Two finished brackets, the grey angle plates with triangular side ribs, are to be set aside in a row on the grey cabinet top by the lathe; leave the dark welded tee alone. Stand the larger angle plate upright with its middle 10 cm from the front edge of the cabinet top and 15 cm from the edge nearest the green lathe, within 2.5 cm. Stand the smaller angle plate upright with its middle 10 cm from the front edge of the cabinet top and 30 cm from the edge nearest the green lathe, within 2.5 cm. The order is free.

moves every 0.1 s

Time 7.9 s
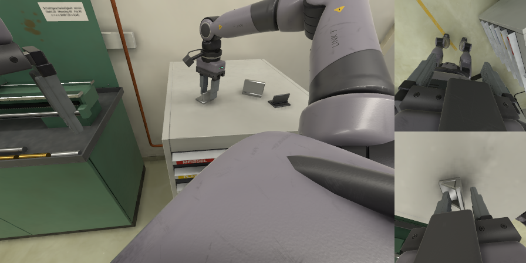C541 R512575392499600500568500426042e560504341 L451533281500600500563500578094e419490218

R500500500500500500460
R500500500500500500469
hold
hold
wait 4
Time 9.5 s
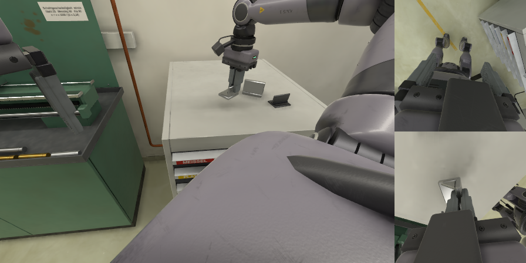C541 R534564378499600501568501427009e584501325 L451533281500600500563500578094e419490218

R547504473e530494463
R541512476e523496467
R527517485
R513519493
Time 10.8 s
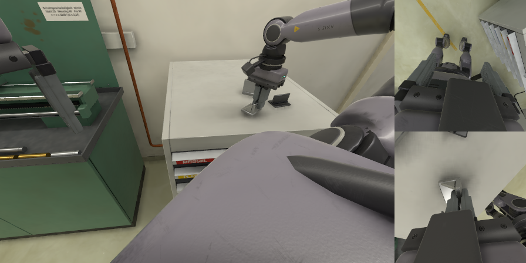C541 R551574369500600500568500426009e594500313 L451533281500600500563500577094e419490218

R499504500
R499504500
R500504500
R500498500
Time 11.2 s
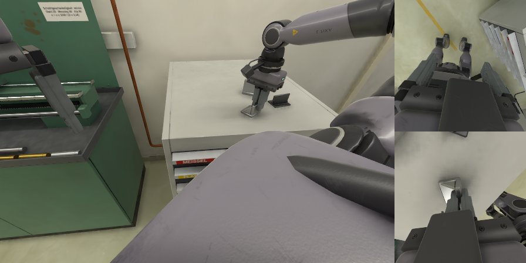C541 R551575369500600500568500426010e595501314 L451533281500600500563500578094e419490218

hold
hold
hold
hold
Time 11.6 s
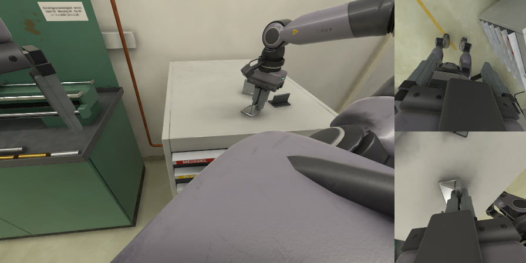C541 R551575369500600500568500426009e594501314 L451533281500600500563500578094e419490218

hold
R500500499500500500532
hold
hold
hold
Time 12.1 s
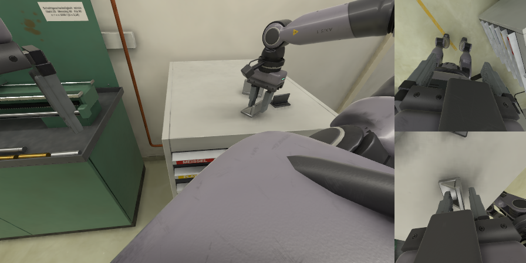C541 R551575369500600500568500426042e595501314 L451533281500600500563500578094e419490218

hold
hold
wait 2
R500486500500501500500
R500472502500505500500
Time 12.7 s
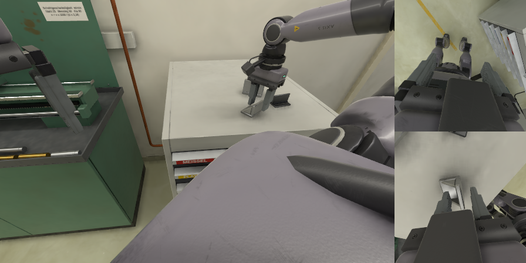C541 R551571369500600500567500426041e594500313 L451533281500600500563500577094e419490218

R501464508500517500500
R502464516500529500500
R504471528500534500500
R506481537500535501500
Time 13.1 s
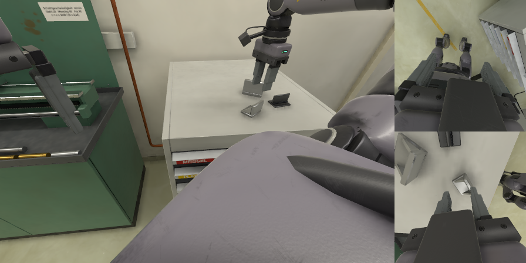C541 R553558378500600500531500405042e590496314 L451533281500600500563500578094e419490218

R507491542500535501500
R508497544500536500500
R507501545500536500500
R507505543500534500500
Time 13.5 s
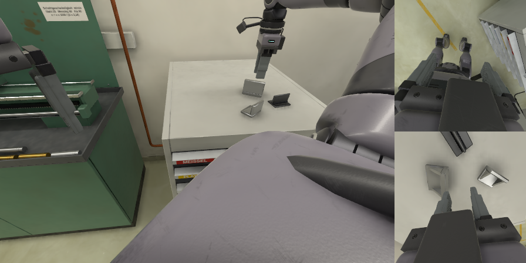C541 R556556396500600499479499402041e580497326 L451533281500600500563500577094e419490218

R505510535501526500500
R504514525501517500500
R502510513501508500500
hold
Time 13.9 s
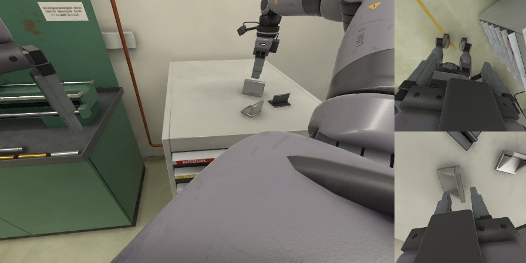C541 R558561404500600500458500409041e573502334 L451533281500600500563500578094e419490218

R499500500501500500500
hold
hold
R502512500
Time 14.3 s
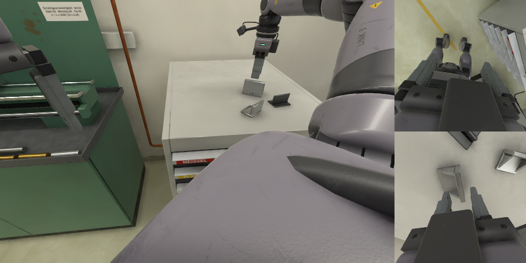C541 R557561404500600500458501409041e573502334 L451533281500600500563500578094e419490218

R502523499
R502526499500501501500
R501520499
R500511499500500500500
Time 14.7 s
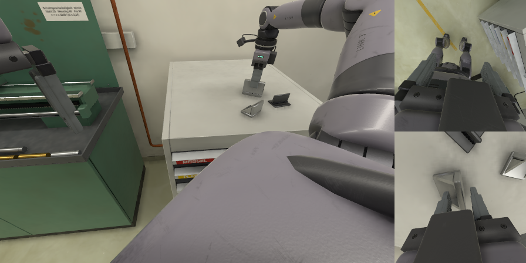C541 R558571404499600500458500409041e576505334 L451533281500600500563500577094e419490218

hold
hold
hold
R500500500500500500460
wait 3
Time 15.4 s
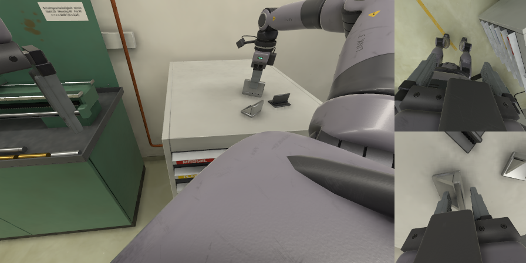C541 R558571404500600500458500409041e576505334 L451533281500600500563500578094e419490218

hold
hold
hold
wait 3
R498486499
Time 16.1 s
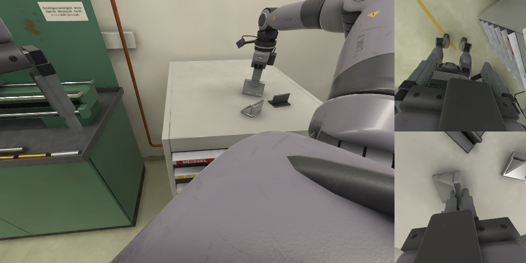C541 R558571404500600500458500409013e575505334 L451533281500600500563500578094e419490218

R493474497e493486495
R478466491
R463470481
R454478475
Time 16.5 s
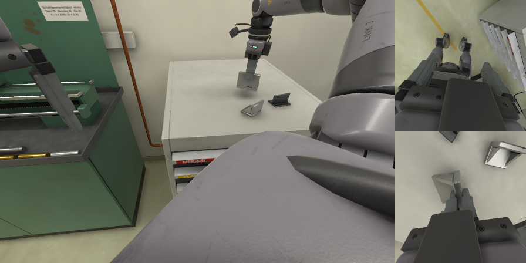C541 R547561398500600500458500409013e573498332 L451532281500600500563500578094e419490218

R453488474
R454494472
R455496468500500500500
R458496464
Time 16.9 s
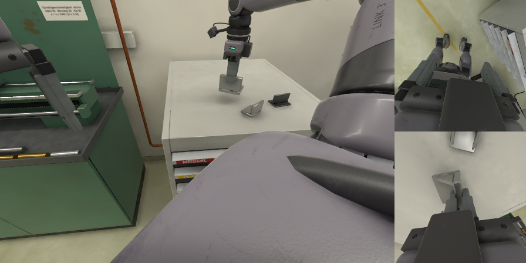C541 R528560386500600500458500409013e568491328 L451532281500600500563500578094e419490218

R461497461e497490492
R464496459e504496495
R467497458e503498497
R471504461e500499499
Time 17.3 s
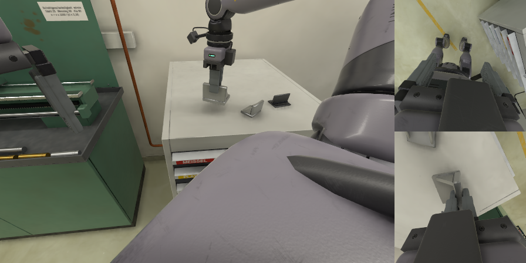C541 R513560369500600500458500409013e568488325 L451533281500600500563500577094e419490218

R477512468500500500500e499504504
R486516481
R495516493
R499509499
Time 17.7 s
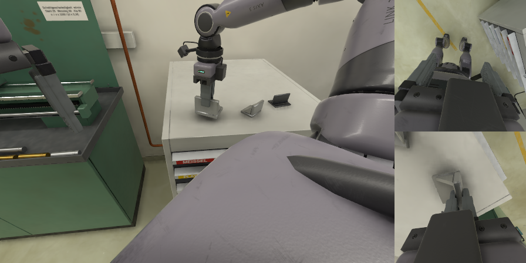C541 R508568362500600500458500409013e567490327 L451533281500600500563500578094e419490218

hold
R500497499
hold
hold
R500498500
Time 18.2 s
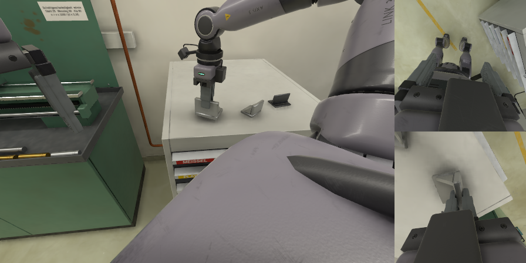C541 R508568362500600500458500409013e567490328 L451533281500600500563500578094e419490218

R500501500
R500502500
R499502500
R499502500
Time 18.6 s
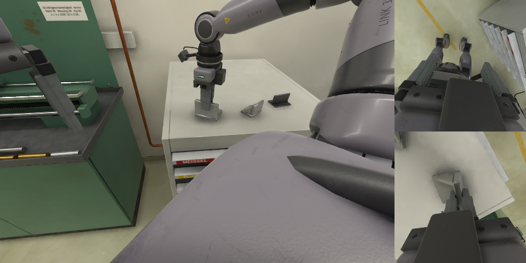C541 R508570362500600500458500409013e567491328 L451533281500600500563500578094e419490218

R500503500
R500497500
hold
hold
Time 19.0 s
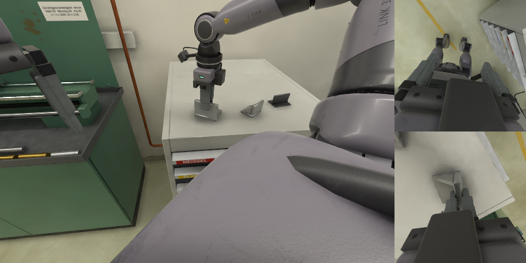C541 R508570362500600500458500409013e567491328 L451533281500600500563500578094e419490218

hold
hold
hold
R501500499500500500532
hold
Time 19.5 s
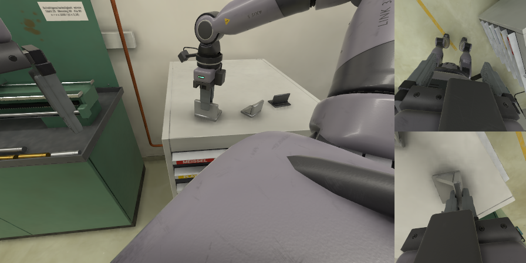C541 R508570363499600500458500409013e567491329 L451533281500600500563500578094e419490218

hold
hold
hold
hold
R500500500
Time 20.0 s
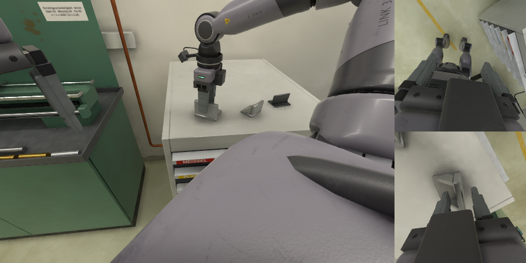C541 R508570362500600500458500409045e567491329 L451533281500600500563500577094e419490218

hold
hold
R500488500
R500475499
R501463497
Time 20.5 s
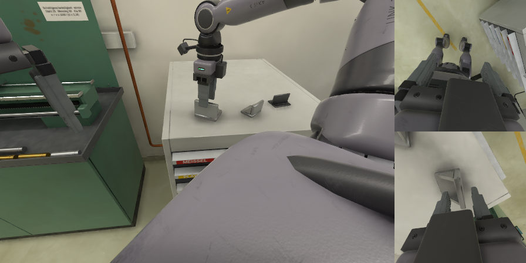C541 R508564362500600500458500409045e568490327 L451533281500600500563500578094e419490218

R503458493
R506458485e515497488
R509463476e519500488
R510475475
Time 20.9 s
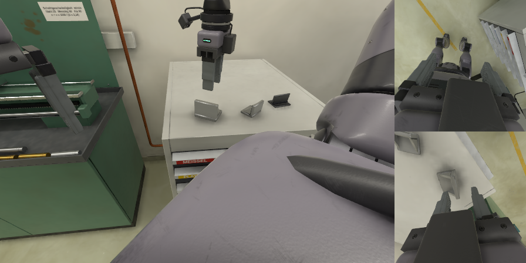C541 R511547355500600500458500409045e573488322 L451533281500600500563500577094e419490218

R509485479
R505494488
hold
R500500500
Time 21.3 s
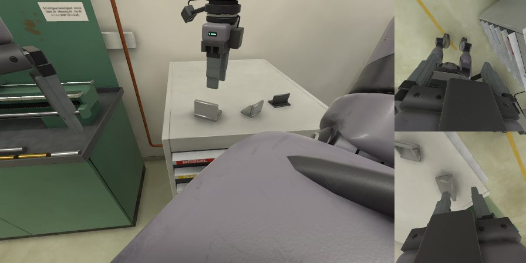C541 R513545351500600500458500409045e577487318 L451533281500600500563500578094e419490218

hold
hold
hold
hold
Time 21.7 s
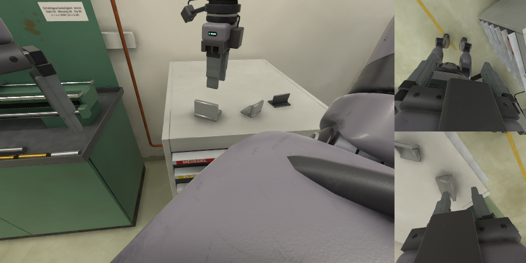C541 R513544351500600500458500409045e577487318 L451533281500600500563500577094e419490218

hold
hold
hold
hold
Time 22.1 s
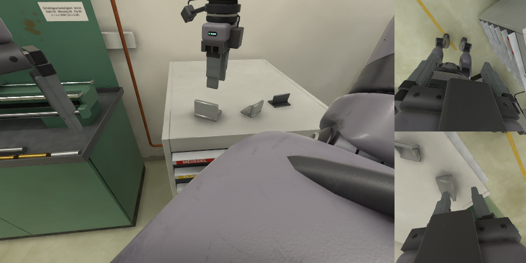C541 R513544351500600500458500409045e577487318 L451533281500600500563500578094e419490218

done
